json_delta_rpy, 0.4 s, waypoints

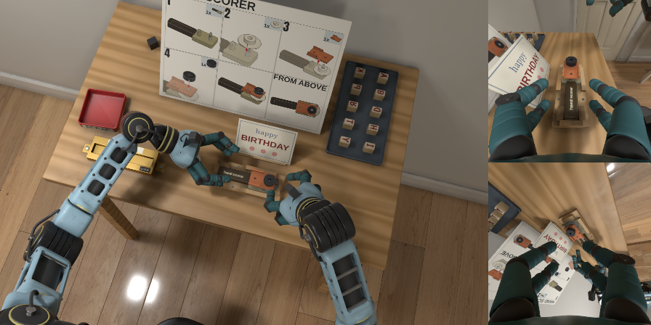R 503 -66 957, 41 40 -82, -85 49 -18, 36, tips 19 -26 131, 19 26 131, -19 26 131, -19 -26 131. L 545 89 867, 9 -88 -47, -99 -10 0, 58, tips 19 35 131, 19 -38 131, -19 -38 131, -19 39 131. Base. Camera 177 -91 1964, 33 12 -94, 35 -94 0

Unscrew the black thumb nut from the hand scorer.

{"right": {"position": {"x": 36.0, "y": 18.4, "z": -19.4}, "rotation": {"roll": -5.6, "pitch": 20.6, "yaw": -42.9}, "thumb": {"thumb_x": 0.0, "thumb_y": 0.4, "thumb_z": 0.2}, "index": {"index_x": 0.0, "index_y": 0.2, "index_z": 0.1}, "middle": {"middle_x": 0.0, "middle_y": 0.2, "middle_z": 0.1}, "ring": {"ring_x": 0.0, "ring_y": -0.2, "ring_z": 0.1}}, "left": {"position": {"x": 0.0, "y": -0.1, "z": 0.2}, "rotation": {"roll": 0.0, "pitch": 0.1, "yaw": -0.1}, "grip": 0.38, "thumb": {"thumb_x": 0.0, "thumb_y": -8.0, "thumb_z": 0.0}, "index": {"index_x": 0.0, "index_y": 7.7, "index_z": 0.0}, "middle": {"middle_x": 0.0, "middle_y": 7.7, "middle_z": 0.0}, "ring": {"ring_x": 0.0, "ring_y": -7.6, "ring_z": 0.0}}, "base": {"forward": 0.0, "left": -0.1, "turn_left": 0.0}}
